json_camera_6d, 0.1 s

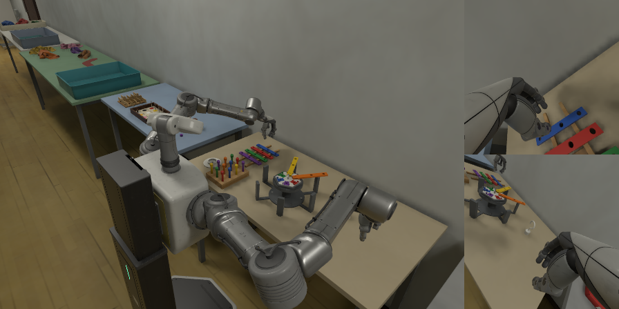R 420 248 994, 2 85 53, 51 -46 73, 28, tips 15 29 134, 26 73 135, 7 73 135, -11 43 71. L 206 -108 1783, 1 85 52, -77 34 -54, 29, tips 15 -28 135, 26 -73 136, 6 -73 135, -11 -44 71. Base. Camera 952, -1 -85 -52
{"right": {"position": [0.420, 0.248, 0.994], "rotation": [-0.862, -0.252, 0.439, 0.506, -0.463, 0.728], "gripper": 0.028, "thumb": [0.015, 0.029, 0.134], "index": [0.026, 0.073, 0.135], "middle": [0.007, 0.073, 0.135], "ring": [-0.011, 0.043, 0.071]}, "left": {"position": [0.206, -0.108, 1.783], "rotation": [0.633, 0.398, -0.664, -0.774, 0.335, -0.537], "gripper": 0.029, "thumb": [0.015, -0.028, 0.135], "index": [0.026, -0.073, 0.136], "middle": [0.006, -0.073, 0.135], "ring": [-0.011, -0.044, 0.071]}, "base": [0.000, 0.000, 0.000]}

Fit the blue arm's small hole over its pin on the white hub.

{"right": {"position": [0.419, 0.248, 0.995], "rotation": [-0.862, -0.251, 0.440, 0.506, -0.462, 0.728], "gripper": 0.028, "thumb": [0.015, 0.029, 0.134], "index": [0.026, 0.073, 0.135], "middle": [0.007, 0.073, 0.135], "ring": [-0.011, 0.043, 0.071]}, "left": {"position": [0.208, -0.079, 1.801], "rotation": [0.633, 0.398, -0.664, -0.774, 0.338, -0.535], "gripper": 0.028, "thumb": [0.015, -0.028, 0.135], "index": [0.026, -0.073, 0.136], "middle": [0.006, -0.073, 0.135], "ring": [-0.011, -0.043, 0.071]}, "base": [0.000, 0.000, -0.001]}
